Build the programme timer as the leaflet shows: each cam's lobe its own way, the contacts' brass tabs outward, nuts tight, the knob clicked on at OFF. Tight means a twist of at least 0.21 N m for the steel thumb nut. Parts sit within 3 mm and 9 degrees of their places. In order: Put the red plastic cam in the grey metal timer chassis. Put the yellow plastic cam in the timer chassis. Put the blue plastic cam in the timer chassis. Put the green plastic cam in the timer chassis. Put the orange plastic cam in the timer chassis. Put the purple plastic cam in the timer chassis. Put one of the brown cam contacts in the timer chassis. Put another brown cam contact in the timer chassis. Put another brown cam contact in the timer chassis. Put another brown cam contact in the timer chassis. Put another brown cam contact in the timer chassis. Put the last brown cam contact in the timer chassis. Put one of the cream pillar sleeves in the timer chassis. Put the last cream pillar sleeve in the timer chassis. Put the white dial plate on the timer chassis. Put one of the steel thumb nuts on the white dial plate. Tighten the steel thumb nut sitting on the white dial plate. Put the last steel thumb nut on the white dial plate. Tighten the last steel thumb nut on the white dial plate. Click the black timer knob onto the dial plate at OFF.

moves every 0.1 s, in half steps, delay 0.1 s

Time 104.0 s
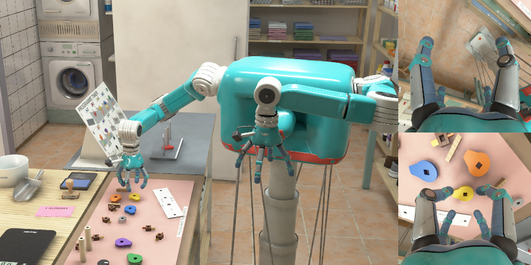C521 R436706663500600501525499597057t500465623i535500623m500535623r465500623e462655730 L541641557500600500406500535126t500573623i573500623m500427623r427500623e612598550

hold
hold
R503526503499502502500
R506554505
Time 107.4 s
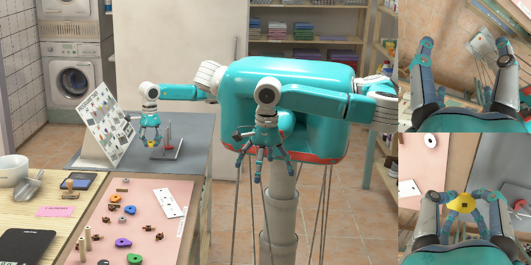C521 R449688726500600500561500580038t500474623i526500622m500526622r474500622e514644753 L541641557500600500406500535126t500573623i573500623m500427623r427500623e612598550

R525494624501520498500e551508486
R525494624503520500500e538496493
R525492624502518501500e525500492
R527490623502516501500e513498498
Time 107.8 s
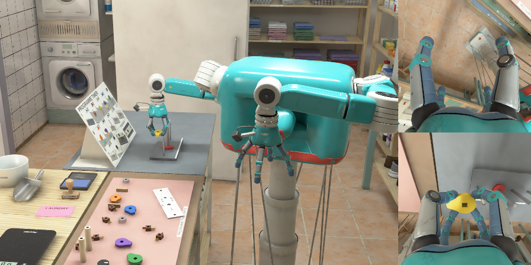C521 R455687754500600500572500569038t500474623i526500622m500526622r474500622e526645750 L541641557500600500406500535126t500573623i573500623m500427623r427500623e612598550

R525494609501512498500e505490504
R520496593501508498500e496494505
R514502567e490508499
R507508541e493512496
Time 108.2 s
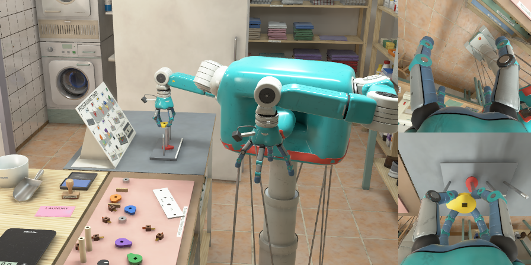C521 R460686774500600499577500564038t500474623i526500623m500526622r474500622e527644750 L542641557500600500406500535126t500573623i573500623m500427623r427500623e612598550

R503504518
R500502506
hold
hold
